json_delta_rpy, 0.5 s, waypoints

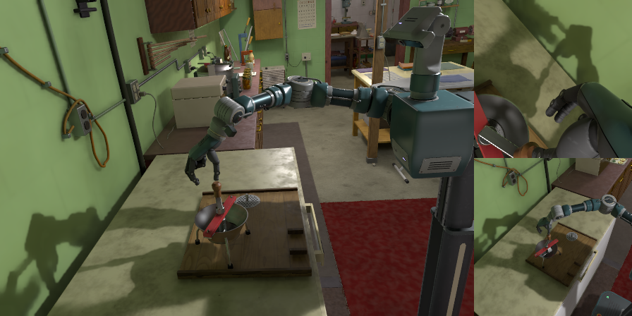R 713 66 242, -2 0 -100, 96 27 -2, 45, tips 19 16 126, 24 76 126, 6 75 125, -10 40 66, -22 39 59. Base. Camera 507 1035 739, 10 -91 -41, -99 -6 -10

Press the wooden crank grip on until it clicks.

{"arm": {"position": {"x": -37.5, "y": -10.3, "z": 82.8}, "rotation": {"roll": 0.3, "pitch": -1.0, "yaw": -0.1}, "grip": 0.65, "thumb": {"thumb_x": -3.6, "thumb_y": -7.6, "thumb_z": -1.2}, "index": {"index_x": 0.0, "index_y": 9.4, "index_z": 0.0}, "middle": {"middle_x": 0.0, "middle_y": 10.5, "middle_z": 0.0}, "ring": {"ring_x": -0.1, "ring_y": 0.5, "ring_z": -0.6}, "little": {"little_x": 0.2, "little_y": -0.1, "little_z": 0.0}}, "base": {"forward": 0.0, "left": 0.1, "turn_left": 0.0}}
